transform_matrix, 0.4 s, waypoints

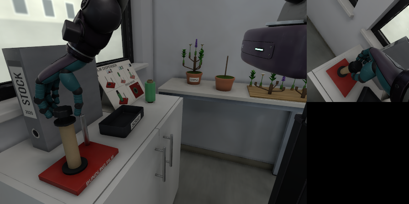R 573 150 181, -1 1 -100, 97 23 -1, 47, tips 14 15 124, 20 78 126, 4 77 125, -13 78 122, -27 80 110. Base. Camera 293 467 344, 19 -91 -36, -98 -19 -1
matrix: -0.227 0.974 -0.012 0.573 0.974 0.228 0.013 0.150 0.016 -0.008 -1.000 0.181; gripper: 0.047; thumb: 0.014 0.015 0.124; index: 0.020 0.078 0.126; middle: 0.004 0.077 0.125; ring: -0.013 0.078 0.122; little: -0.027 0.080 0.110
base: 0.000 0.000 0.000

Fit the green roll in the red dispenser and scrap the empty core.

matrix: 0.657 0.754 0.005 0.575 0.754 -0.657 -0.001 0.148 0.002 0.004 -1.000 0.184; thumb: 0.015 0.016 0.124; index: 0.021 0.077 0.126; little: -0.027 0.081 0.110
